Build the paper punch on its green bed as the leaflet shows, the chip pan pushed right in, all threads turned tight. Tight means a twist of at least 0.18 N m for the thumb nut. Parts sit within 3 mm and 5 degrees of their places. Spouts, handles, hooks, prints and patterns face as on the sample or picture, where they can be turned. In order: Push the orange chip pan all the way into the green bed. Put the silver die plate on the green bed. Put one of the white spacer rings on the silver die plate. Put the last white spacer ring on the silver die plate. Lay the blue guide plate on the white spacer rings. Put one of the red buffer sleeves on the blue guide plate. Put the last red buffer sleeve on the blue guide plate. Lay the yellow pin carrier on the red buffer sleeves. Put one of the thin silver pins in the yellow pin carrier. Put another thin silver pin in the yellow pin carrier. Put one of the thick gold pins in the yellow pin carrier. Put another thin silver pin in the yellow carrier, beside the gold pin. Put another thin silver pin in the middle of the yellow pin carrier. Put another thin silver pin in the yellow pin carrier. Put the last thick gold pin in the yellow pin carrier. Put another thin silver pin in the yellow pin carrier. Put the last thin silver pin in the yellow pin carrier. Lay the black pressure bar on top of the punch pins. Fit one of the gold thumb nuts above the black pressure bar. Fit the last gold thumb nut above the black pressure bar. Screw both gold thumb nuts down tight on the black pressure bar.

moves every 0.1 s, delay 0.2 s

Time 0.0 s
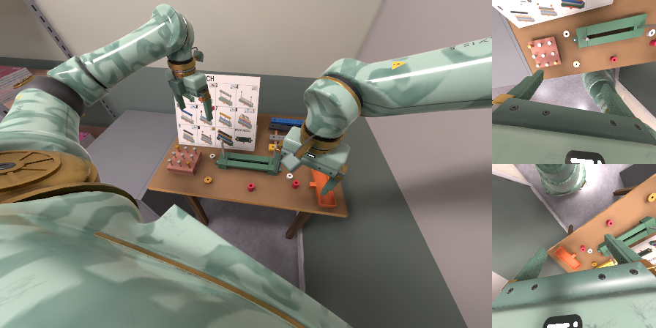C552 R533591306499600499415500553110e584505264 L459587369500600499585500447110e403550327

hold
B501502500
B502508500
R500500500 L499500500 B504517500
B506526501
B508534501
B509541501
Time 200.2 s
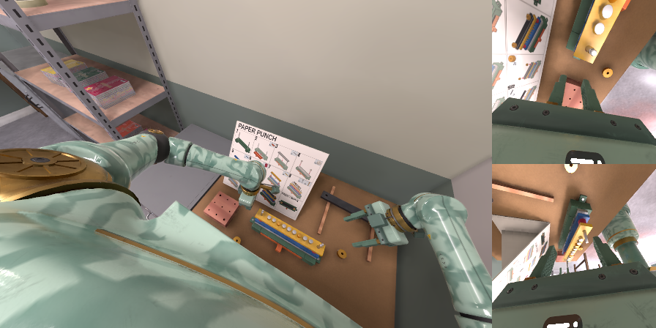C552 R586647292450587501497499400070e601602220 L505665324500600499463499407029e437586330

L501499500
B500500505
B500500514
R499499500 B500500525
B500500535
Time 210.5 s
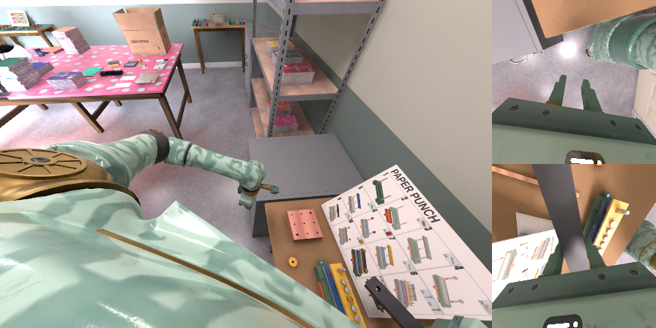C552 R605648233499600499417499444040e601588161 L505665324500600500463500407029e437586330

R476498551501488501500e497526553
R476498552501488500500e494522555
R476498551501489500500e492518554
R476498550501489500500e490514553
R477498548501489501500e488510551
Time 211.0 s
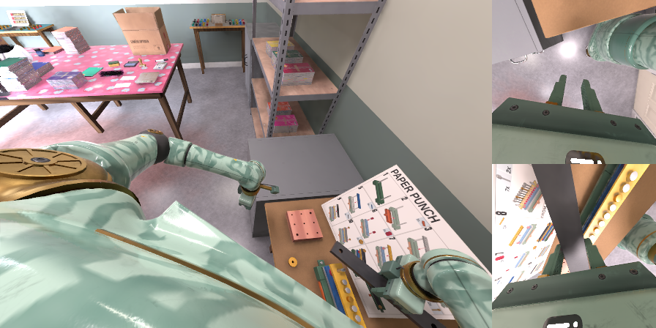C552 R592648260500600499431499427040e601603189 L505665324500600500463500407029e437586330

R479497544501490500500e487506546
R484498534500493500500e488503535
R489498523500495500500e491502524
R494499511e496501511
R498499503501499500500
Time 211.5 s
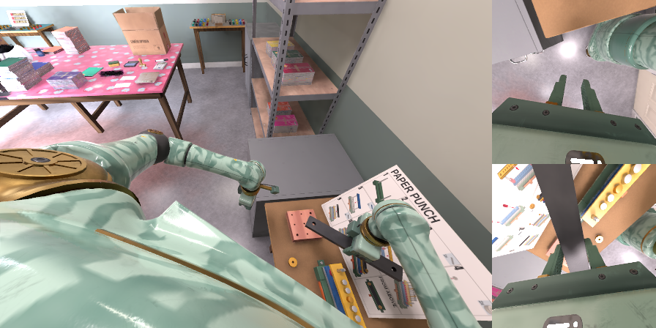C552 R582648282500600500445500416040e595608214 L505665324500600500463499407029e437586330

hold
hold
hold
B500501495
B501502486
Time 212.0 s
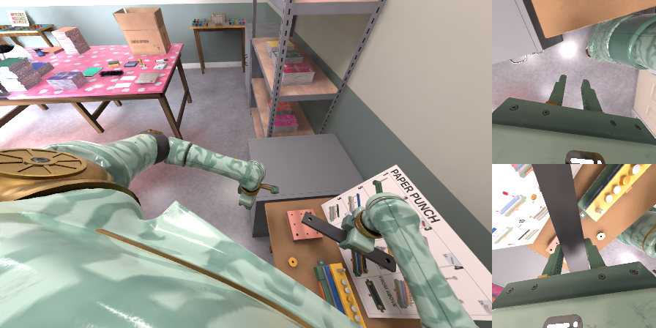C552 R580648286500600500448500415040e594608217 L505665324500600500463499407029e437586330

B502503475
B503505464
B504506455
B505507446
B505508439
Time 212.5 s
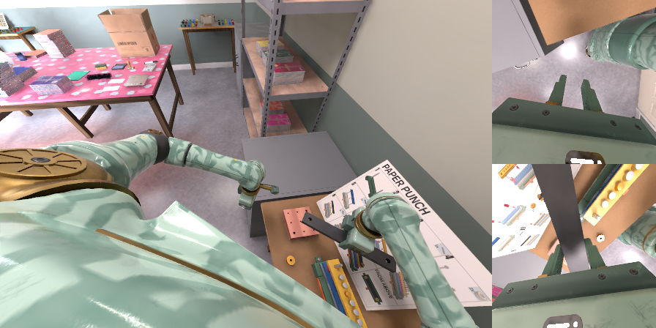C552 R580648286500600500448500415040e594608217 L505665324500600500463499407029e437586330

B506509431
B506510426
B507510421
B507511419
B507511417
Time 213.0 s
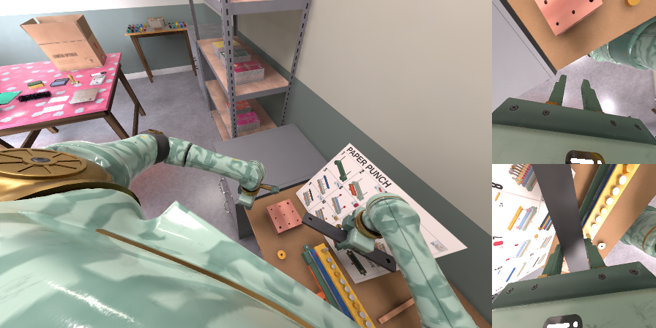C552 R580648286500600500448500415040e594608217 L505665324500600500463499407029e437586330

B507510419
B507510419
B507510422
B506510426
B506509431
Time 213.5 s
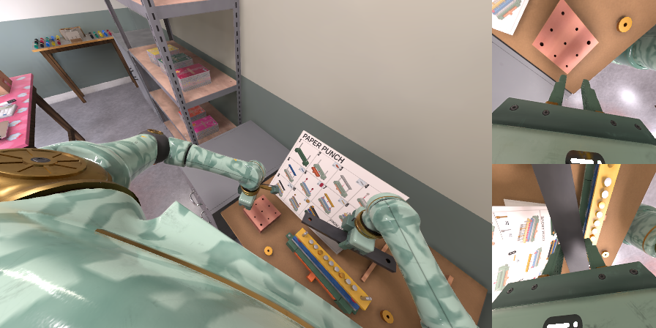C552 R580648286500600500448500415040e594608217 L505665324500600499463499407029e437586330

B505508438
B504507447
B504506455
B503505464
B502504473
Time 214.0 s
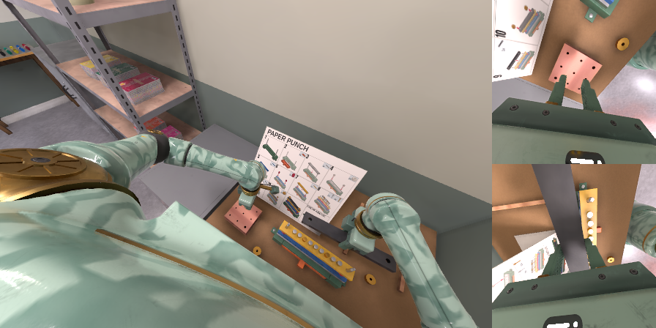C552 R580648286500600500448500415040e594608217 L505665324500600499463499407029e437586330

B501502484
hold
hold
hold
hold
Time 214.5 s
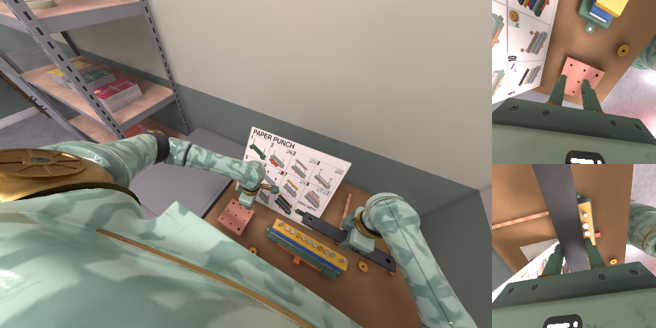C552 R580648286500600500448500415040e594608217 L505665324500600499463499407029e437586330

R490503506
R479507512
R469511517
R465513520
R468511517500500501500
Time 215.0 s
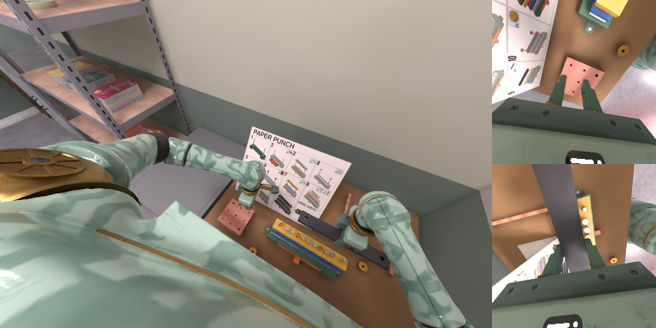C552 R576649289500600500448500415040e591609220 L505665324500600500463499407029e437586330

R478507512
R489503505e490503505
hold
hold
hold
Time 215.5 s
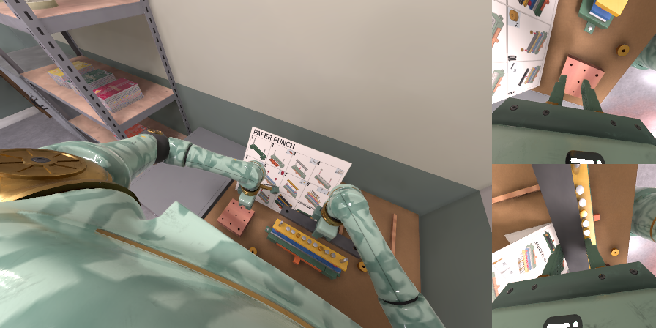C552 R563655296499600499448499415040e582611227 L505665324500600500463499407029e437586330

R500499500
hold
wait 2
R496500493
R492502487
R491503484
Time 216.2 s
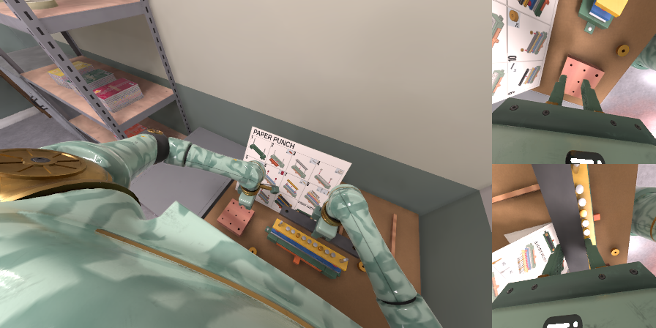C552 R563655296499600500448499415040e582611227 L505665324500600500463499407029e437586330

R492503485
R495505490
R498507496
R499508499
R500507500501500500500
